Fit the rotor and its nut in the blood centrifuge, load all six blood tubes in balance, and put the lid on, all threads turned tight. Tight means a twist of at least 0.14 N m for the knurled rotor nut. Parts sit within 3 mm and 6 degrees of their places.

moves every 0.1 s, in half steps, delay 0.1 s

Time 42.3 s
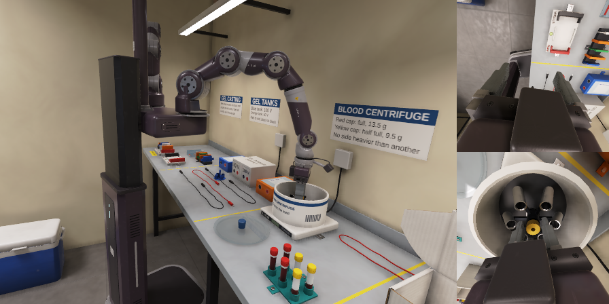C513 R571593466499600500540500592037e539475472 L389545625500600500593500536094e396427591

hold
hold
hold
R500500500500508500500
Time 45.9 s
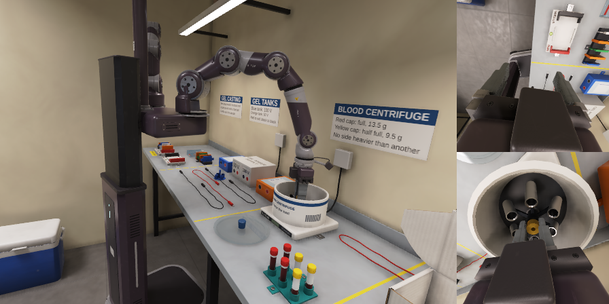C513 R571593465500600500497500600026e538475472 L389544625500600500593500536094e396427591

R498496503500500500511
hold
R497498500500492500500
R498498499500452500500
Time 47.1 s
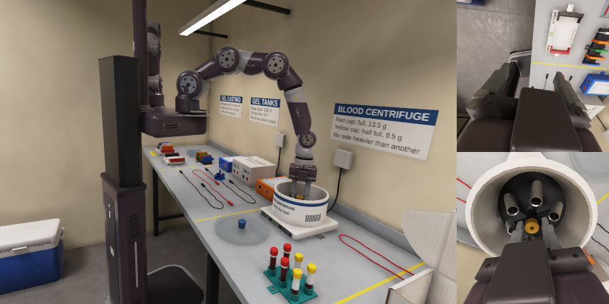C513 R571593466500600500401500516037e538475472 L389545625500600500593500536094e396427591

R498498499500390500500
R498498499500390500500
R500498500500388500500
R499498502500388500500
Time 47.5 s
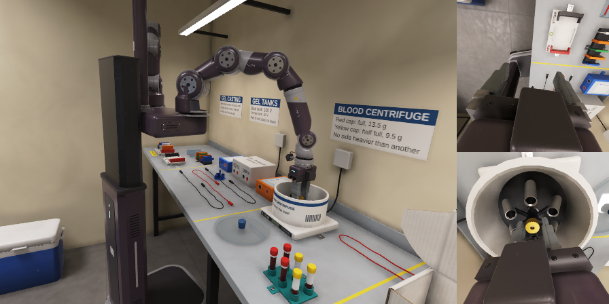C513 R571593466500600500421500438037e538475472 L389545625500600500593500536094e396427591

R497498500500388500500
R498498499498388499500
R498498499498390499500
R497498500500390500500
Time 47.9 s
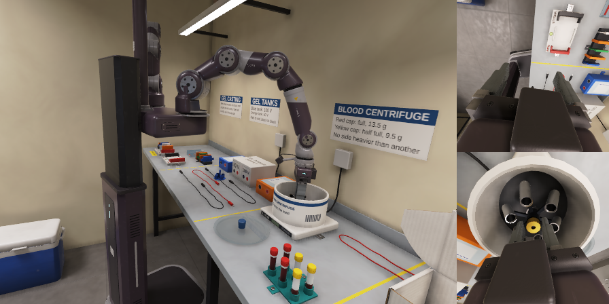C513 R571593466500600501484501401037e538475472 L389545625500600500593500536094e396427591

R497498500500390500500
R498498499500388500500
R500498500498388499500
R500500500498390499500
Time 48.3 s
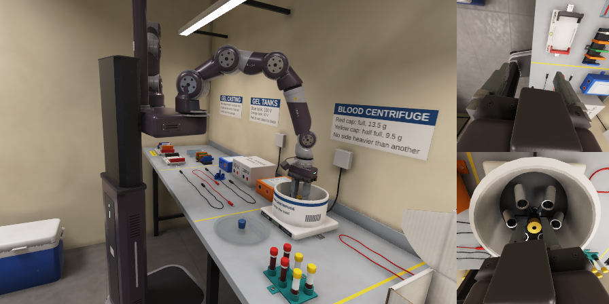C513 R571593466500600501562501422037e538475472 L389545625500600500593500536094e396427591

R497498500500388500500
R497498500500390500500
R498498499498390499500
R498498499498390499500
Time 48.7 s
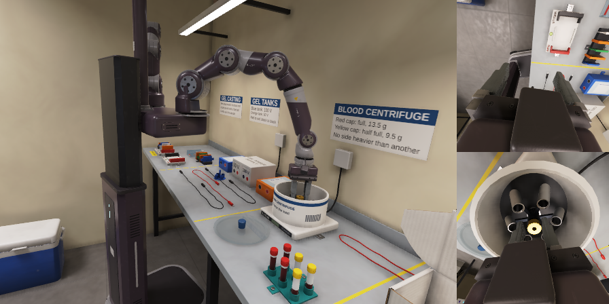C513 R571593466499600501600501494037e538475472 L389545625500600500593500536094e396427591

R498498499500388500500
R500498500500390500500
R500500500500396500500
R497500500500434500500
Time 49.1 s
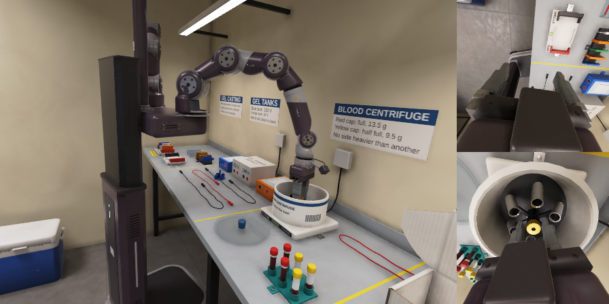C513 R571593466499600500564500577037e538475472 L389545625500600500593500536094e396427591

R497498500
hold
R498498499501500498464
hold
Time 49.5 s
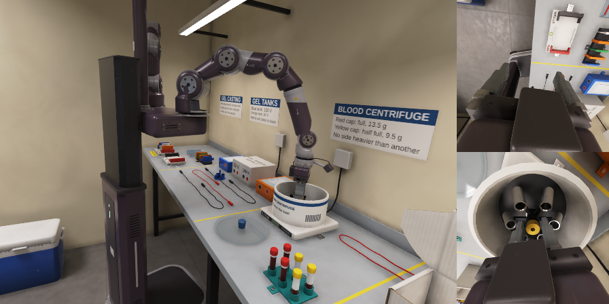C513 R571593466499600500539500592037e538475472 L389545625500600500593500536094e396427591

hold
hold
R500498500500508500500
R500498500500548500500
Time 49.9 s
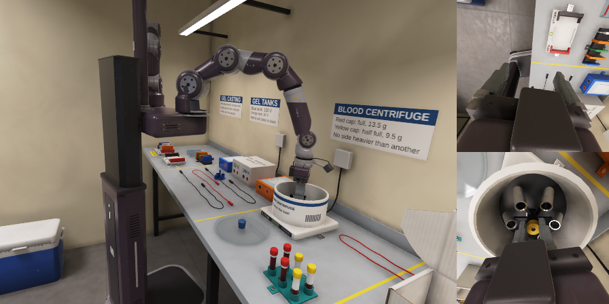C513 R571593466500600500540500592026e538475472 L389545625500600500593500536094e396427591

R500498500500588500500
R500498500500606500500
R498498499500610500500
R498498499500610500500
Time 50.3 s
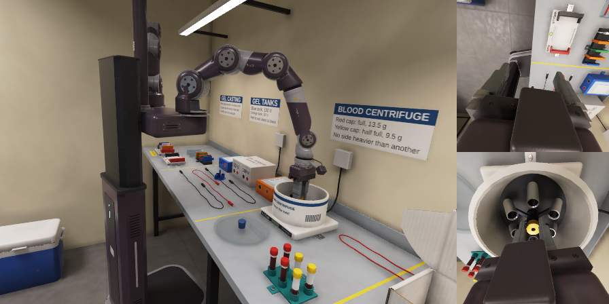C513 R571593466500600500587500550026e538475472 L389545625500600500593500536094e396427591

R497498498500612500500
R497498498502610501500
R496498499502612501500
R494498498500612500500
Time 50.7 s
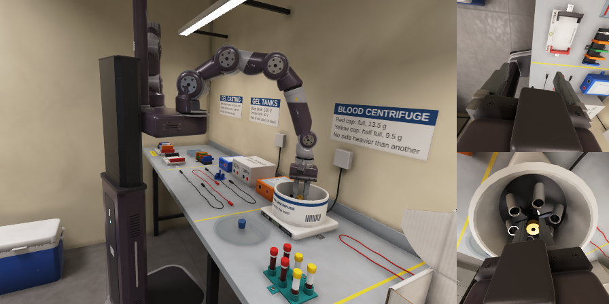C513 R572593466500600500598500479026e538475472 L389545625500600500593500536094e396427591

R494498498500612500500
R493498500502612501500
R491498498502612501500
R490498500502610501500
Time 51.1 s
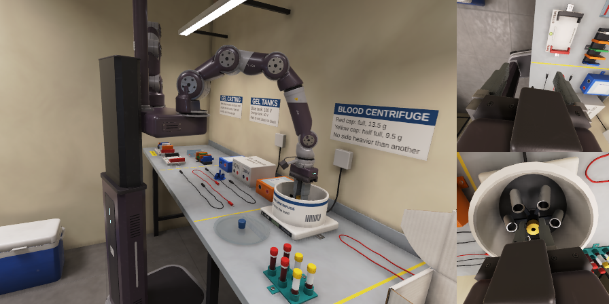C513 R572593466500600500550500413026e538475472 L390544625500600500593500536094e396427591

R490498500502612501500
R490498503502612501500
R490498503502612501500
R490498503502612501500
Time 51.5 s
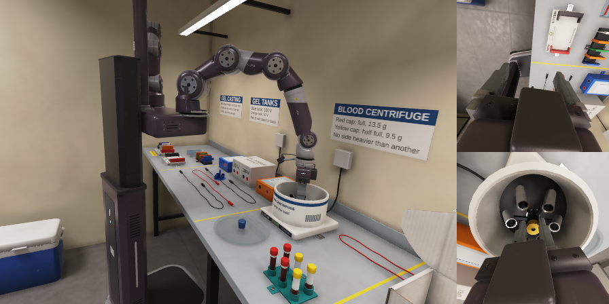C513 R572593465500600500460500408026e538475472 L390544625500600500593500536094e396427591

R492498504503612502500
R491496506504610501500
R491496506503612500500
R494496505502610501500
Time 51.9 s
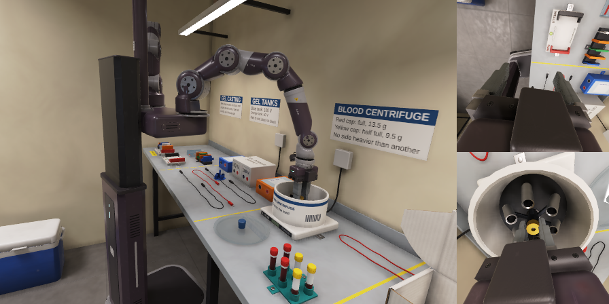C513 R572593465500600500405500469026e538475472 L390544625500600500593500536094e396427591

R494496505502610501500
R495496506503610500500
R495496506503610500500
R496496505501610498500
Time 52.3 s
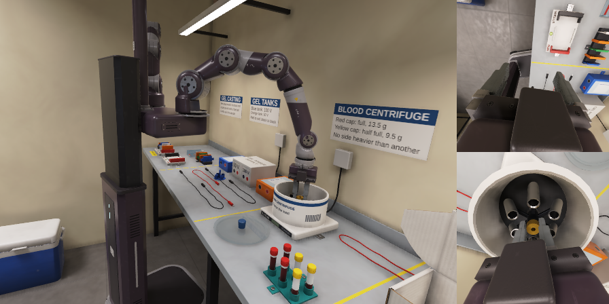C513 R571593465500600500413500550026e538475472 L389544625500600500593500536094e396427591

R498496506500612500500
R498496506502612501500
R499496504501604498500
R499496504501562498500
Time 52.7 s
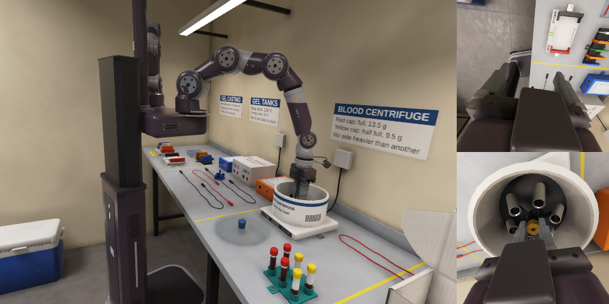C513 R571593465499600500469500595026e538475472 L389544625500600500593500536094e396427591

R499496504501522498500
hold
hold
R499496502500498500510
